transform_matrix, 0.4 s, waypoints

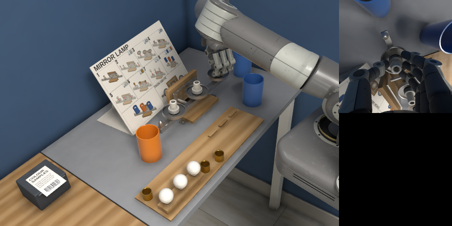R 669 -172 116, -3 1 -100, -96 27 3, 34, tips 0 -28 175, 30 22 177, 0 29 178, -30 21 177. Base. Camera -240 796 948, 62 -48 -62, -66 -74 -9
matrix: -0.267 -0.963 -0.032 0.669 -0.964 0.267 0.005 -0.172 0.003 0.032 -0.999 0.116; gripper: 0.034; thumb: 0.000 -0.028 0.175; index: 0.030 0.022 0.177; middle: 0.000 0.029 0.178; ring: -0.030 0.021 0.177
base: 0.000 0.000 0.000

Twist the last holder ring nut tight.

matrix: -0.147 -0.989 -0.031 0.668 -0.989 0.147 0.001 -0.173 0.003 0.031 -1.000 0.117; gripper: 0.037; thumb: 0.000 -0.030 0.175; index: 0.030 0.024 0.176; middle: 0.000 0.031 0.178; ring: -0.030 0.023 0.176
